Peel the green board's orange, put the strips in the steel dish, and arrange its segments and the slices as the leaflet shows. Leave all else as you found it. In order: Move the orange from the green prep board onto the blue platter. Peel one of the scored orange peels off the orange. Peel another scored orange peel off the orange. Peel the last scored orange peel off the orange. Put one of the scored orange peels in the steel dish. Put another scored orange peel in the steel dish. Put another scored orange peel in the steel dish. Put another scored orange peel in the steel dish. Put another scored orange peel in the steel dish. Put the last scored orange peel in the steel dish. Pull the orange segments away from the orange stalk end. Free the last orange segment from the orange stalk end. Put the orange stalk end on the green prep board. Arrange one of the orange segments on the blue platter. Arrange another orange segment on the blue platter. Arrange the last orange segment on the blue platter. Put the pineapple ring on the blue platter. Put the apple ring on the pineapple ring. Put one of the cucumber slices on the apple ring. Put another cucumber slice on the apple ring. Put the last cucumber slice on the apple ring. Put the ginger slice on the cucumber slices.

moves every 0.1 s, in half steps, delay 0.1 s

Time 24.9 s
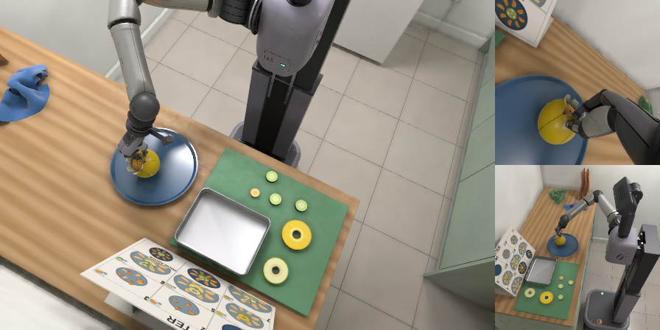C564 R446728360518597513419523446000t513533604i513547605m505538553r491536547e441651436

R543502528476500535500t502509497i502488495
R545506527477500537500
R544512525477500537500
R544516525475500538500
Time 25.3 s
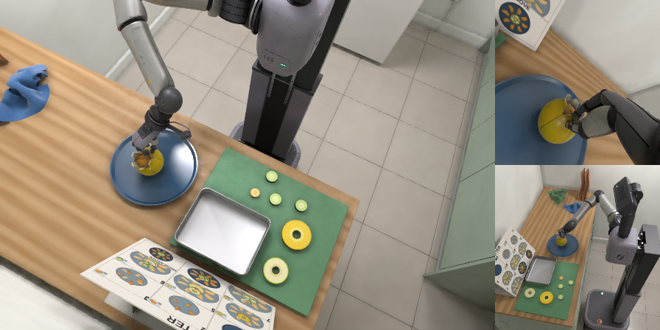C564 R451729364500600502417501445000t513532604i514546605m505538553r491536547e440652437

R542518524476500535500e502526468
R531514517481498525500
hold
hold
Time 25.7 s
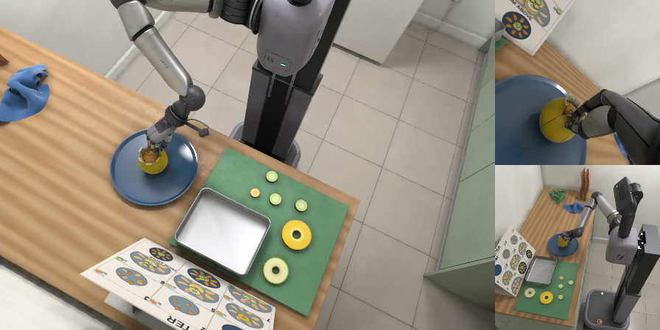C564 R457731367482598489419479446000t513532604i514546605m505538553r491536547e441655433

hold
hold
hold
Rt501508497i502492497
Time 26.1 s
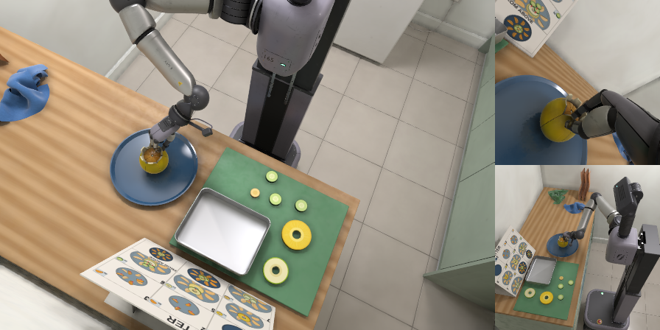C564 R458732367480597487419476446000t514532604i514546605m505538553r491536547e441656433

Rt500503499i500497499
Rt500499500i500501500
Rt500498500i499502500
Rt500497500i499504500
Rt500496500i499505500
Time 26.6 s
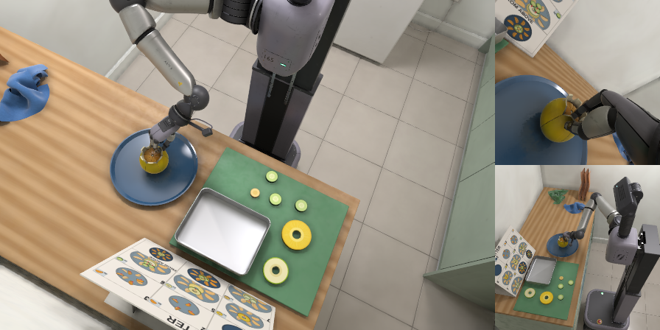C564 R458732367480597487419476446001t513529605i514547605m505538553r491536547e441656433

Rt500495500i499506500m500498503r500499504
Rt500496499m500499503
Rt500498500i500503501m500499506r500499505
Ri500502500m500500503r500499504
